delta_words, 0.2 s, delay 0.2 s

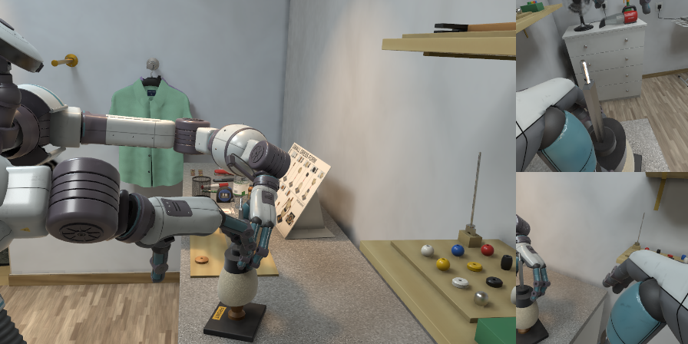R -77 336 724, 12 85 52, 90 -31 29, 119, tips 21 -14 152, 30 130 154, 6 130 155. L -16 478 1058, -36 92 -13, -33 1 94, 74, tips 22 -10 153, 34 -109 155, 9 -101 154. Base. Camera 660, 1 25 97, 100 -5 0

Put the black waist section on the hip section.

R right 0t500500500i500500500m500500500 L right 0 open 3t500503500i500499500m500499500 B500500500
